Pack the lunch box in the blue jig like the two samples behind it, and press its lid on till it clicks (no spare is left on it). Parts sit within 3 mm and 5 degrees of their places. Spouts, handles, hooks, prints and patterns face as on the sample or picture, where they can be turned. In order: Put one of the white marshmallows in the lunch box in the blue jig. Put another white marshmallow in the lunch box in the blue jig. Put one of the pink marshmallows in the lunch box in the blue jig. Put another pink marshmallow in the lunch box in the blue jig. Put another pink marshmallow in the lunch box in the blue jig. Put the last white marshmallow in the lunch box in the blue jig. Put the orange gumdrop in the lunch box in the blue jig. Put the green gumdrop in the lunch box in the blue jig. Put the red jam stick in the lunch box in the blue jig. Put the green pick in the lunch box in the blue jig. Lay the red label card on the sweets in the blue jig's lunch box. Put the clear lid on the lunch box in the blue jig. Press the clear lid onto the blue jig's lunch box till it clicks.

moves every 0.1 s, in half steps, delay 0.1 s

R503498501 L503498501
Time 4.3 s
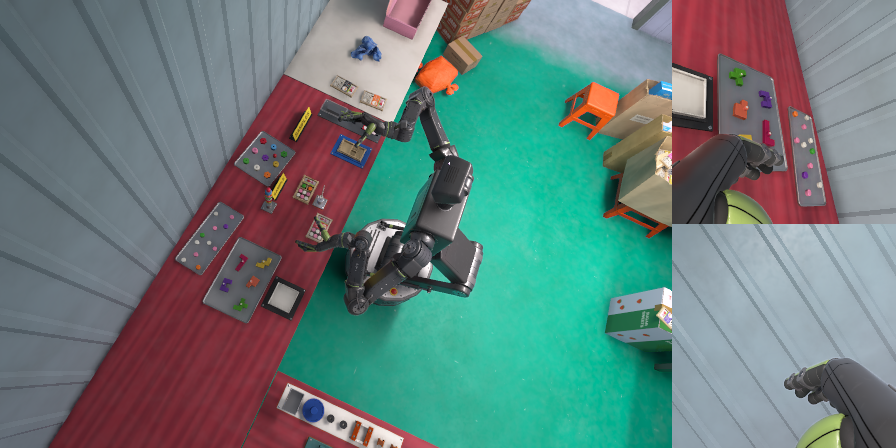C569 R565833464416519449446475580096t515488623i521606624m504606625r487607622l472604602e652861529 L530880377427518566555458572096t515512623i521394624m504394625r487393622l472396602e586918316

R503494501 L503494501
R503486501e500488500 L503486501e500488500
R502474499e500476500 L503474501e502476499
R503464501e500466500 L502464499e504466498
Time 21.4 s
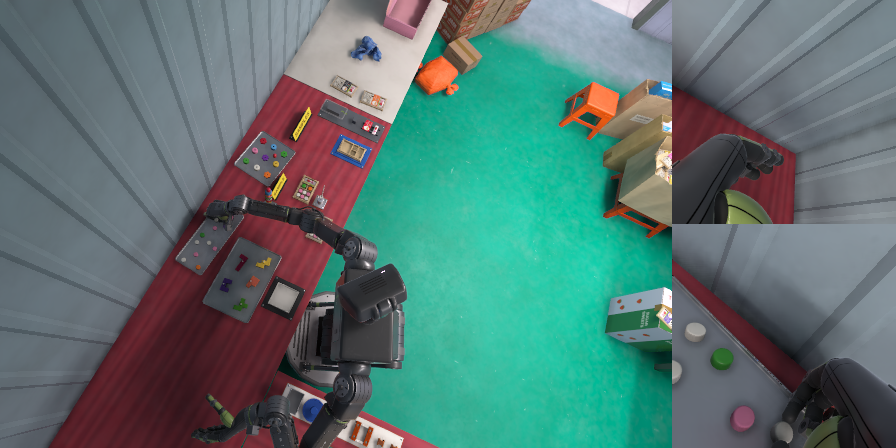C569 R435940405493599493403495524008t517530606i518561608m506543574r491540565l479539559e536888391 L455833217409518538528458586096t515512623i521394624m504394625r487393622l472396602e528871176

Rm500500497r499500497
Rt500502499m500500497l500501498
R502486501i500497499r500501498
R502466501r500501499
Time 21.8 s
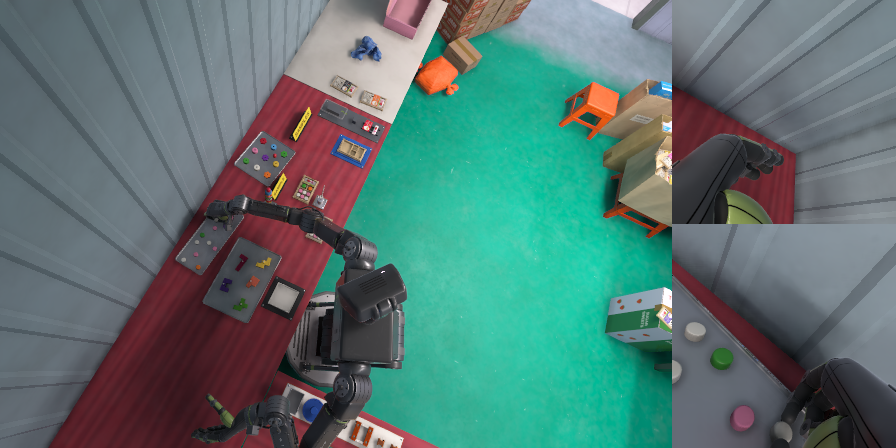C569 R435940405493599493403495524006t518531606i519560608m506543569r490540562l479539556e536888391 L455833217409518538528458586096t515512623i521394624m504394625r487393622l472396602e528871176

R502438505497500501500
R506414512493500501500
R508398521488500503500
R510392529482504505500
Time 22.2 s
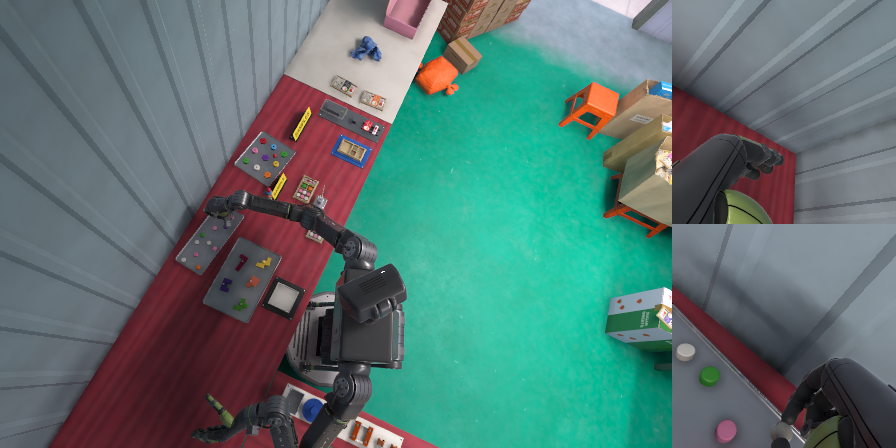C569 R435928407493599490403495524005t518532606i518560608m506543568r490541561l478540556e537886394 L455833217409518538528458586096t515512623i521394624m504394625r487393622l472396602e528871176

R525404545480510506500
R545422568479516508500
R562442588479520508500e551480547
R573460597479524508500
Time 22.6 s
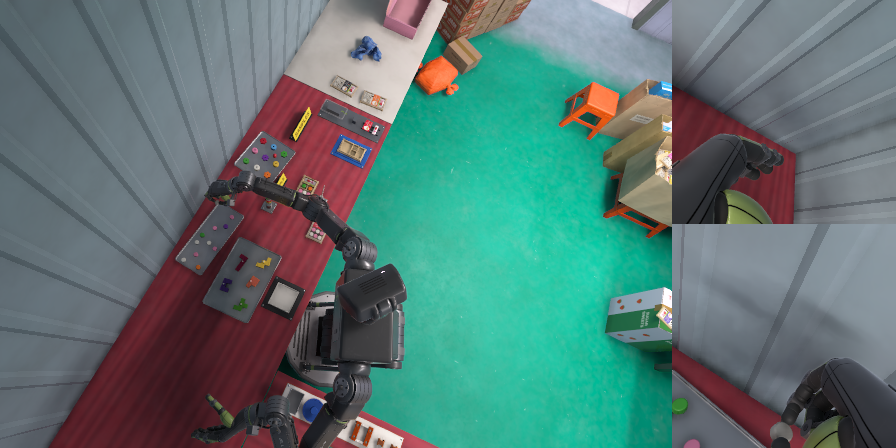C569 R438909414488597479405495530005t518532606i518560608m506543568r490541561l478540556e541880402 L455833217409518538528458586096t515512623i521394624m504394625r487393622l472396602e528871176

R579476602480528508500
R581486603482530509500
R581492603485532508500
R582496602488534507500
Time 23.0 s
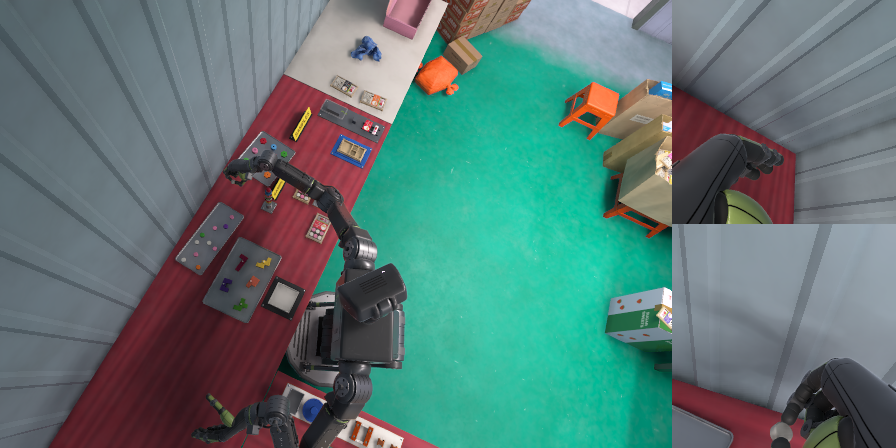C569 R456902438475591467414495551004t518532606i518559608m506543568r490541561l478540556e555877410 L455833217409518538528458586096t515512623i521394624m504394625r487393622l472396602e528871176

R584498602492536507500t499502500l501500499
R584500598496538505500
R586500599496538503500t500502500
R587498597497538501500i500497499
